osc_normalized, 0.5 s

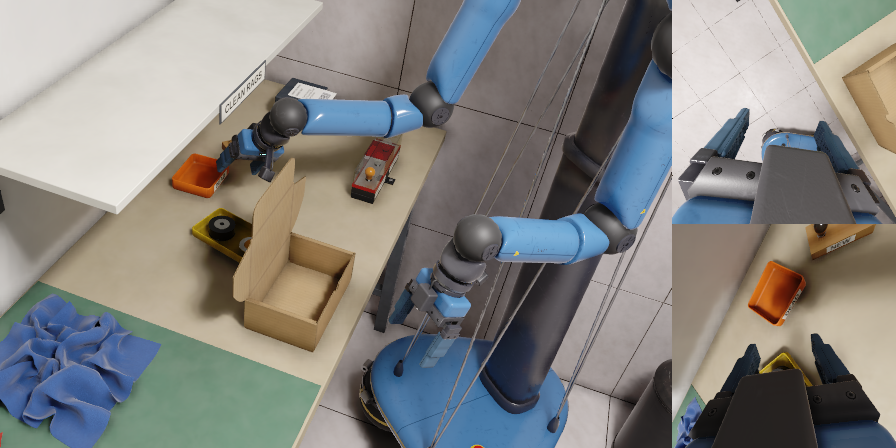R 566 -378 121, 27 -50 -82, -95 0 -31, 74. L 470 215 142, 34 0 -94, 0 -100 0, 94. Base. Camera 1053 858 1085, -40 -65 -64, -89 44 11

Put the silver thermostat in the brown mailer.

[0.186, 0.744, -0.075, 0.627, 0.211, -0.318, -0.57, 0.000, 0.000, 0.000, 0.000, 0.000, 0.000, -1.00, 0.000, 0.000, 0.000]
